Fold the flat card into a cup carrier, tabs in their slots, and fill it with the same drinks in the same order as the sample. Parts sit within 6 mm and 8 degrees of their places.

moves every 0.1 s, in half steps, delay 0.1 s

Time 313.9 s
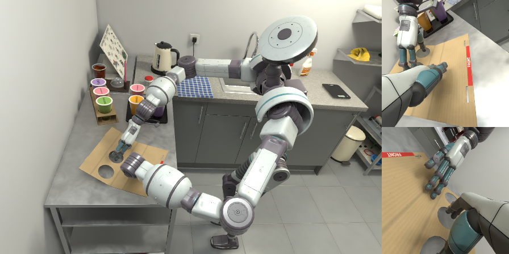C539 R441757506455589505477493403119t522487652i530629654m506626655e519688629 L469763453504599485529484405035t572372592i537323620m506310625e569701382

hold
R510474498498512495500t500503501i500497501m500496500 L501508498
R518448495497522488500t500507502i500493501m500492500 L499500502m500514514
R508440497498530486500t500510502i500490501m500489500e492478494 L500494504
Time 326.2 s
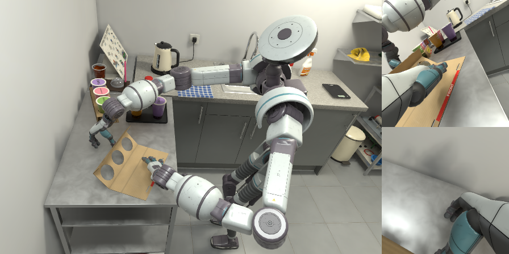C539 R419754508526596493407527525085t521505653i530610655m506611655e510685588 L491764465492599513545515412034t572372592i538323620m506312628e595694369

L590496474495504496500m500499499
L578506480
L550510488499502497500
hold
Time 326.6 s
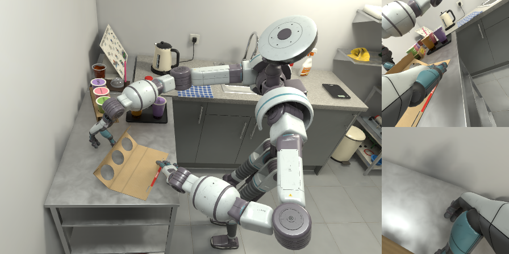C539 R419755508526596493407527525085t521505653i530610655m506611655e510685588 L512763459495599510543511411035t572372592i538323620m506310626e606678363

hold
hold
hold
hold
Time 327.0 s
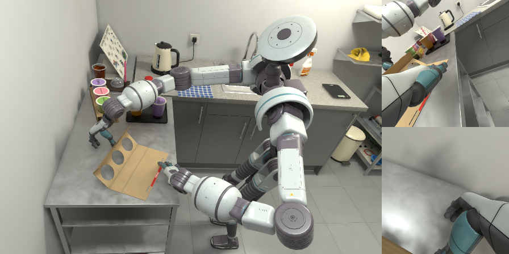C539 R419755508526596494407527525085t521505653i530610655m506611655e510685588 L512763458495599509543511410035t572372592i538323620m506310626e607676362

L503526499
R503498499498500499500 L505548498
R512492497497500488500 L504556500
R524478496494500475500 L499540502502500501500
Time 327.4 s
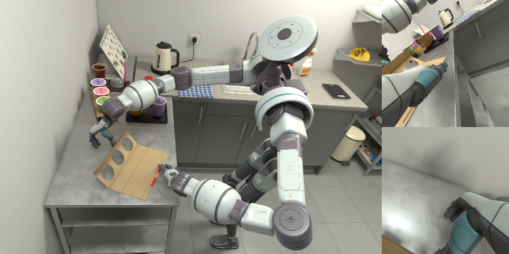C539 R419754508527596493407528525085t521505653i530610655m506611655e510685588 L513770458496599510543510410035t572372592i538323620m506310626e607678363

R532468493491500467500 L497534501
R537468496490500464500e496482480 L502536501502500501500
R543468494491500463500 L502528501i500500499
R546468491492500465500 Lm499506508
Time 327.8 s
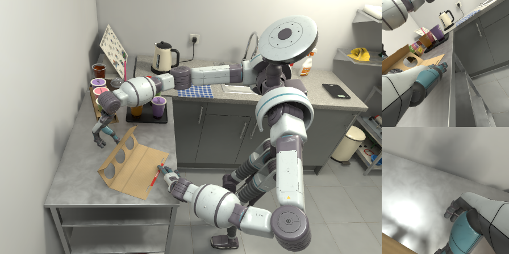C539 R428748506548587487416549522085t521506653i530610655m506610655e510683585 L512775459492599514543516411039t572372592i538321618m507305619e607682364

R556474485493500468500 Li500502502m499507509
R565478484493500472500 Lm499509511
R570480483494500480500t501499500 Lm499511513
R573484482497500488500t501498500e502514534 Li500502503m499511513
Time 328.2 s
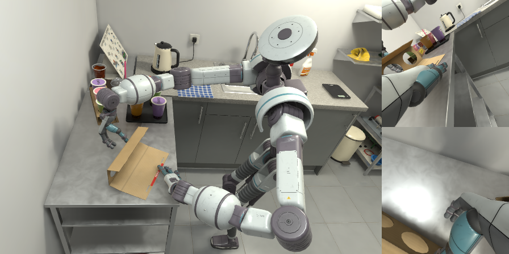C539 R440742503564575483428567519084t521506653i530610655m506610655e510683584 L512775459491598516543518411039t572372592i538321617m507305618e607682364

R576486481 Li500503504m499510512
R577490482500500500500 Lm498511513
R578496480502500505500 Lm498512513
R578504480503500508500t499497500 Lm498513514
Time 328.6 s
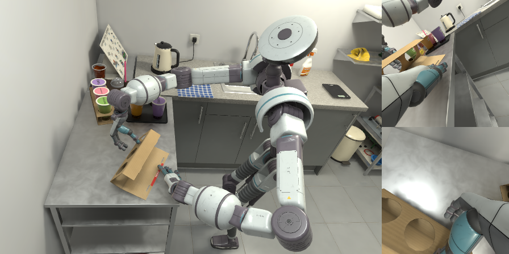C539 R456739499565573482429568519084t522506653i530610655m506611655e511687593 L512775459491598516542519411038t572372592i538322619m507305619e607682363

R578508480503498508500e508516530 Lm498514515
R576512481503498508500t499500500e508514526 Lm498512513
R563514484503500512500e506512520 Lm498512513
R546518487504500515500 L503512499
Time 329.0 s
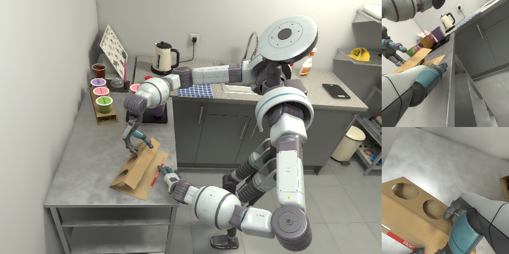C539 R471741495559579484424561520087t521504653i530610655m506612654e513691600 L512775459491598516542519411037t572372592i538323619m507307621e607682363

R523514493502500510500m500497500 L497498505496500494500m498512514
R506508496501500503500 L495484511502502496500m498513514
L494482513504502500500m499513514
Rm500498500 L498486510506500501500i500499499m499509509
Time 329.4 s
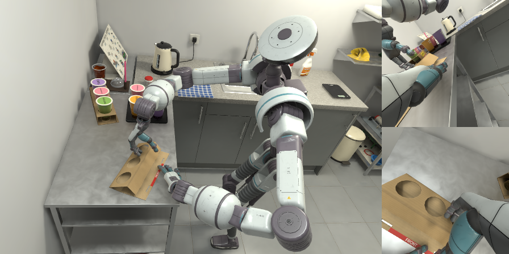C539 R476743493554583485420556522086t521505653i530610655m506611654e514692602 L512773461491598520542522412032t572372592i538324621m505316631e607682363

L521486497i500499498m500506506
R503500499500500500500 L549482481500500500500m500504504
R503502499501500503500i500501500 L575472472495500497500i500499499m501493493
R504508500503500508500m500501500 L586462472489500495500m501488488
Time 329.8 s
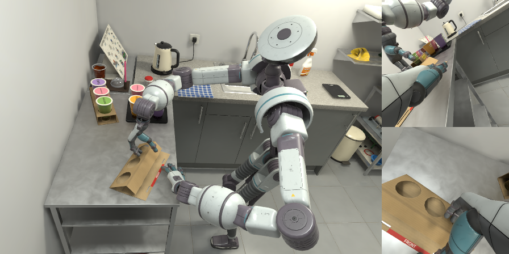C539 R475743493554583486420556522085t521505653i530610655m506609654e513692602 L517769459490597522541524412028t572372592i538323620m505323639e610676362

R507514499504500515500 L574452480486500493500m501488488
R510516498504500520500 L551448486486500491500
R507516499504500515500m500502501 L518454495490500493500
R503512499503500508500m500503501 L491468500492500494500
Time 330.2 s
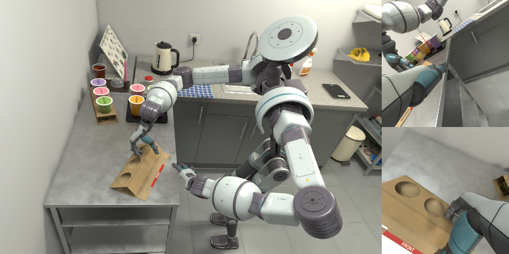C539 R477745493544589488414546523085t521505653i530611655m506609654e514692603 L531760455493599513543514411035t572372592i538322619m506310626e614652360

R498510499 L471498504
R498508499499500497500 L464522505
R498510499498500495500 L465534508
R498508499m500502500 L470532508
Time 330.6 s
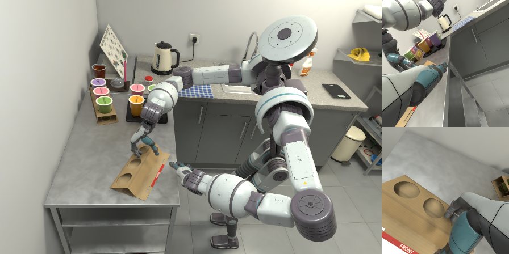C539 R477747493543589489414545523085t521505653i530611655m506610655e514693603 L526760456496599510543511410035t572372592i538322619m506310626e613657360

R500508500 L472528507
R500508500499500502500m501503500 L474524508
R501508498500500504500 L478518505
R503506499502500505500 L485512504
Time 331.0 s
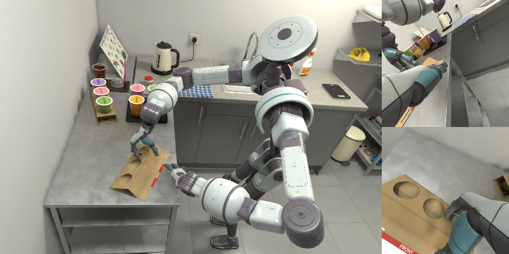C539 R476748493543590488414544523085t521505653i530611655m506609654e514693603 L520765458496599510543511410035t572372592i538323619m506310626e611670361

L491506500
Rm500503501
R500504500
Rm499503501
L496504500
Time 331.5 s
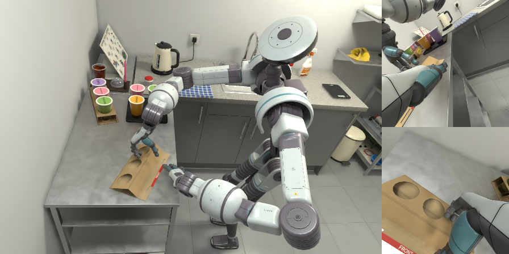C539 R477748493541591489413542524086t521505653i530611655m507611655e514693603 L518766458495599510543511410035t572372592i538323619m506310626e610674362

Rm499503500 L479514497498504499500
L464526492500506500500
L468534493
R498502499499500497500t500498500i500502500m499505500 L483534499502502501500
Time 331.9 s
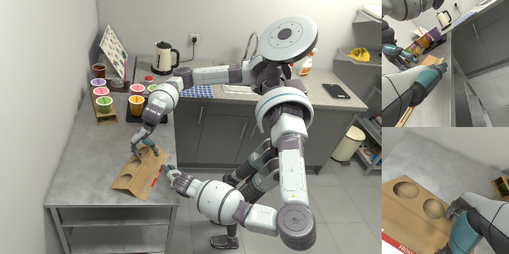C539 R477748493541591489412542524086t521505653i530611655m506611654e514693603 L515769457496599510541511409035t572372592i538323619m506310626e609679363

R493488501497502492500t500494500i500506500m499510500 L496534503m500499498
R486474502496506485500t500491500i500509500m500514500 L501534503500500500500m499500499
R475464506494506480500t500491500i500509500m500514500e494484495 L500528500m500502503e494512504
R468466507493502477500m500511499 Lm500505506
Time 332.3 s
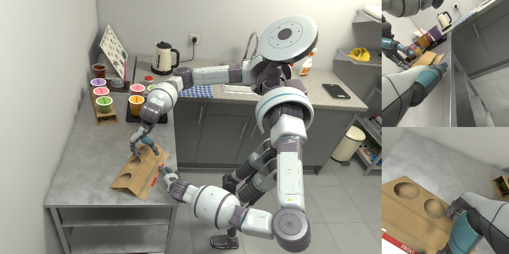C539 R476746493545588487415547525099t521499653i530617655m505620654e514693602 L513774457494599513540515409038t572372592i538321618m506305619e609685364

R462470511493500477500m500506499
R459474512493500477500m500498500 L502510501m499507509
R456476512493500477500m501493501 Li500503504m499508509
R456482512494500480500 Li500504504m499508510
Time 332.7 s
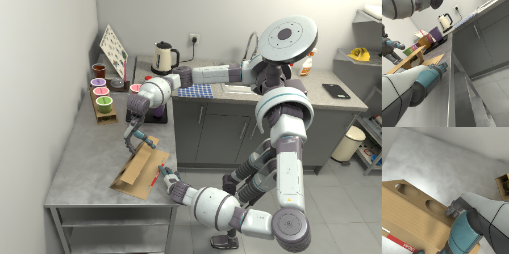C539 R469739495558579483424561523112t521494653i530622655m505630654e512690600 L512776458493599516540517410039t572372592i538320617m507304618e609685364

R455490512494500484500 Lm499510511
R454498513496500489500m500498500 Li500504504m499509511
R454506513 Li500504505m499510512
R457510511 Lm500510513
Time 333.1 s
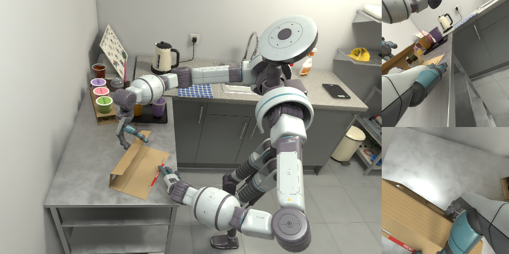C539 R461736498568571480432571520109t521494653i530622655m506623655e512688596 L512775458492598516540517410038t572372592i538322618m506306619e609685364

R473510505 Li500504505m500511513
Lm500513514
R497502501 Li499504505m499515516
Li499504505
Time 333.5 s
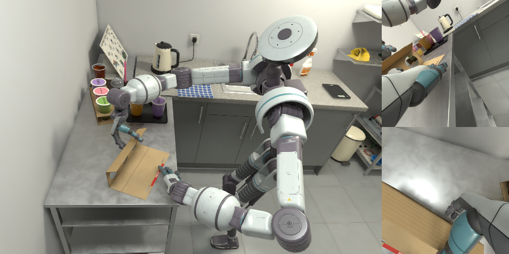C539 R456737499568570480432571520108t521494653i530622655m506622655e511687593 L512775458492598516540518410037t572372592i538322619m507306620e609685364

hold
Lm500514516
R496502498 Li500503503m500515516
R495502497 Lm500516517
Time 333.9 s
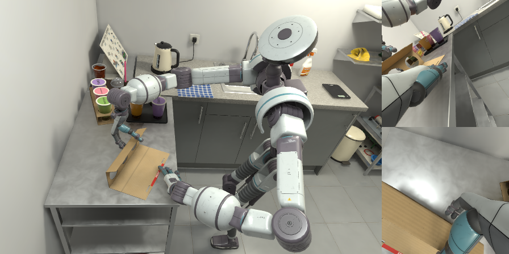C539 R456737499568571480432571520108t521494653i530622655m506622655e511688593 L512775458492598516540518410037t572372592i537323620m506307622e609685364

Li500503502m499518518
Lm499518519
Lm499519519
hold
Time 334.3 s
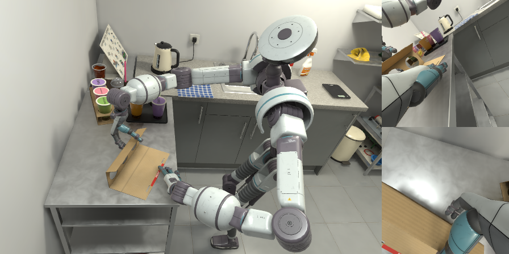C539 R455737499568571480432571520108t521494653i530622655m506622655e511687593 L512775458491598517540519410036t572372592i537324620m506308623e609685364

R495502491 L502508501493500492500
R492502479501500498500 L498494514498498495500i500501502m500519519
R490502466e496486463 L496486522503498499500i500500501m500519518
R489500462 L496488518506500501500i500498498
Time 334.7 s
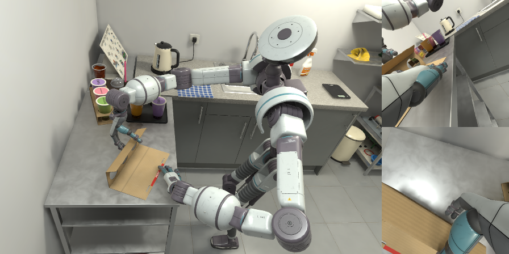C539 R455738497568570480433571520108t521494653i530622655m506622655e511687591 L511773460490598520540522411031t572372592i537325622m507316633e609685364

R488500465498500499500 L496492509503494499500i500498498m499512510
R490502466 L490490502494482495500i500498498m500507506
R493502468 L483486499488472492500m499503503
R499502469500500500500 L479486497488466492500m499500500
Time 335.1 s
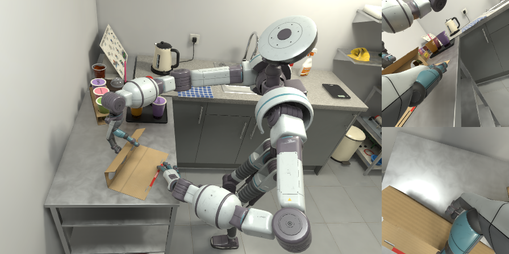C539 R452737489569570479433572520108t521494653i530622655m506622655e510685582 L510770462489597520547523415027t572372592i538323620m507326642e609684364

R508504475 L481486498491466491500m499497497
R516504481 L481486498490466493500m499495495
R520502490500500500500 L481494498492470494500m499493493
R525502494 L487512498492478494500m500490491
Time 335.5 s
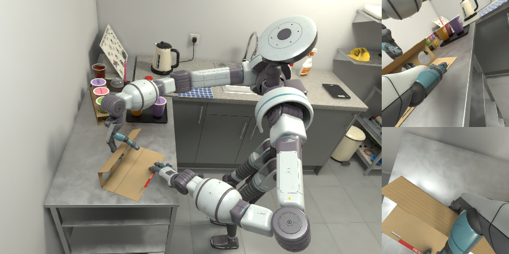C539 R453738485569570480433572520108t521494653i530622655m506622655e510685578 L506768462491599513564516425029t572372592i537323620m506323639e608682364

R524502496 L494528499495488496500m500490489
R523504493 L497534501m500493492
R524500491 L499534502499500502500m500498497
R529494490 L500536500499500502500t501500500m500499500
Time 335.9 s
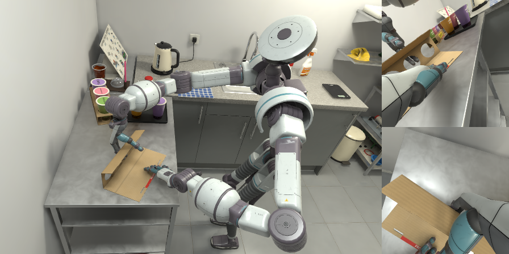C539 R459738483569570480433572520108t521494653i530622655m506622655e511687580 L504772462492599509572512432035t572372592i537323620m506309624e607688365

R530488492e498498513 L500532500m500501502
R526482492499500497500 L502524501m500503504
R519476493 Lm500506507
R516476494500500496500e496486505 Li500504504m501507508
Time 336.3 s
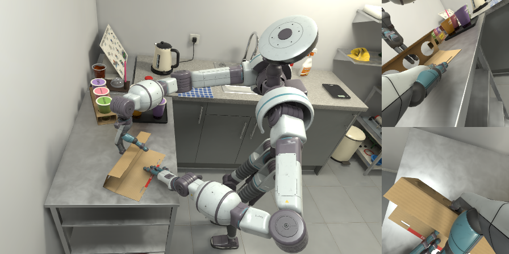C539 R464736482569569479433572520109t521494653i530623654m506622655e511687582 L504775462488599511572516432039t573372592i537320616m506305619e608689365

R518474495i500498500e493472510 Li501504505m501507509
R522476495e491470514 Li501505505
R528478491499500502500i500497501e496480514 Lm501507509
R534482490500500504500i500497501 L503516499i500505506m501509510
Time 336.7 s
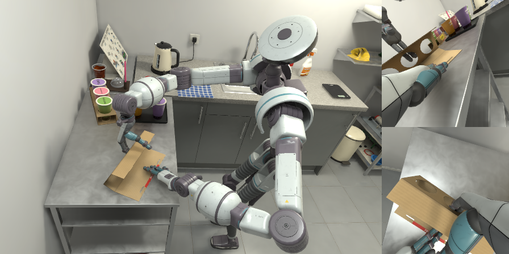C539 R469730480570568479435573520109t521494653i530624654m506623655e510683584 L504775462487598512572518432039t573372592i538321617m506305619e608689365

R539480488501500507500i500496501 Li500504505m501509511
R543486489503500508500 Li500505506m500511512
R544488488503500508500i500496501 Li500505506
R544492488502500510500i499496501 Li500506507m500512513
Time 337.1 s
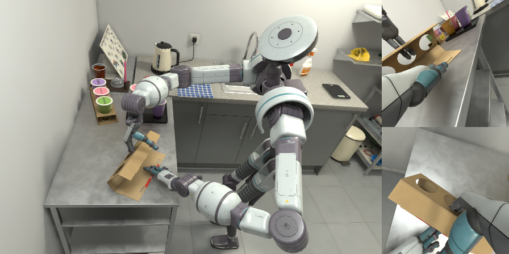C539 R477727478567571480432570521109t521494653i530623654m506623655e510682586 L503775462486598512572518433038t573372592i538321618m506307621e608689365

R546496487504500511500
R548498487504500511500e497486507
R547500485504500511500e492466507 Lm501511513
R546504487503500512500e492464507
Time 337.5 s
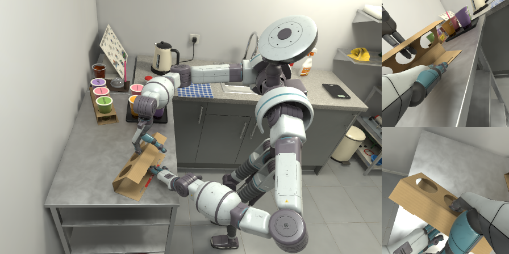C539 R486727475562576482427565522109t521494653i530623654m506623655e510682588 L503774462486598513571519432037t573372592i538322619m506307621e608689365

R545508488504500511500i500495501m499499500e496480503 Li500505506m501512514
R545510488504500511500 Lm501515516
R536508490503500508500
hold
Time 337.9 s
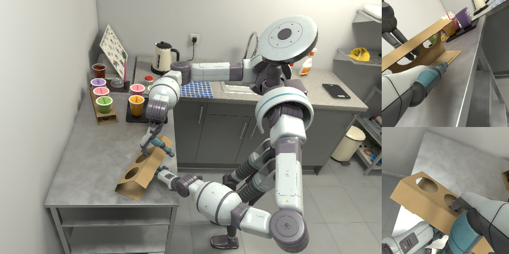C539 R495729472556581483422559523109t521494653i530623654m506623654e509678589 L503774462485598513571520433037t573372592i538323620m507307622e609688365

Lm500516517
Rm498498500 Lm500517518
Ri499494502 Li500504504m500518518
R503498499
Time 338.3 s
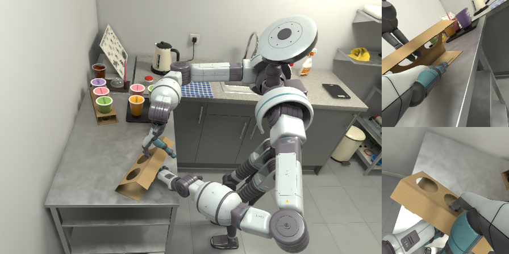C539 R496730472556581484422558523109t521494653i530623654m506623654e509678588 L503774462485598513571520433036t573372592i538323621m506308623e609688365

hold
Ri500492502 Lm500518517
Li499502502
R491494500500502500500i500492501 Lm499518517
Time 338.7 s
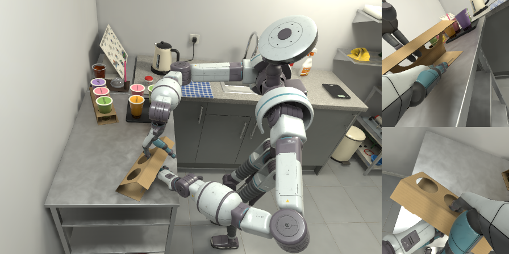C539 R496730472556581484422558523109t521494653i530624654m506622654e509678588 L503774462484598514571521432035t573372592i538325622m507309625e609688365

R474490503499502497500i500491501 Li499501501m499518517
R458488504500504496500 Lm499518517
R454488504498504495500 Li499500500
R453488502498504495500t500497500i500499502m499503500 Li499500500
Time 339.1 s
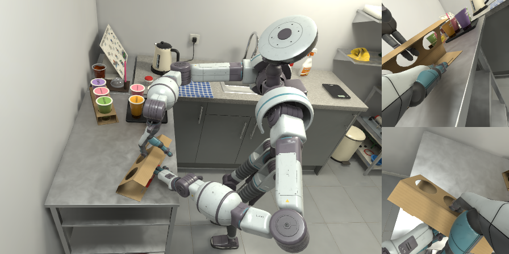C539 R491728473559579482425561524107t521494653i529620655m505622654e509678588 L503774462485598513571520432034t573372592i538325621m506311626e609688365

R452490504499502493500t500493499i500503501m500508500
R447496504497502492500t501493498i500505500m501509500 Li499500500
R442500506497500492500i501505499e498494490
R440504509496500489500i501505499m501502500e499494488 Li499499499
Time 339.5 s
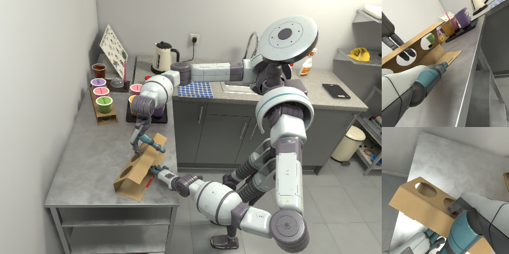C539 R482726474563575479429566523119t522487652i529625655m505629655e509678586 L504774462485598513571519432034t573372592i537324621m506311626e608689365

R439504511496500489500i501504498
R436504514497502492500i500503499
R435506516499500493500 Li500499500m500516516
R431506518498500495500 Li501500500
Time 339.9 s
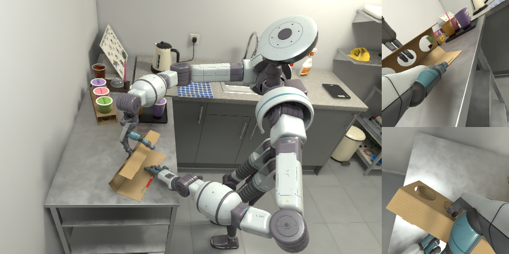C539 R470727477568570478434572522119t522486652i530627655m506630654e509677583 L503774462485598513571519432035t573372592i537323620m506311626e608689365

R426506520 Li501500500
R423504523e498480472
R423502523500500500500e498462468
R438502519e497460474
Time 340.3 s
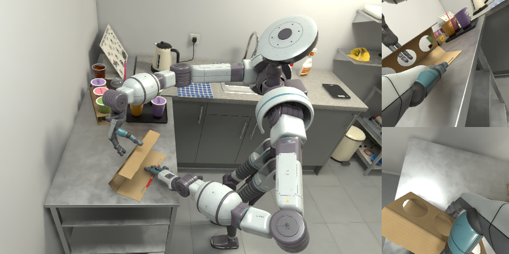C539 R456727481570568477435573521119t522486651i530629654m506630654e509675578 L504774462485598512571519432035t573372592i537323620m507310626e609689365

R467502509
Lm499517516
hold
hold
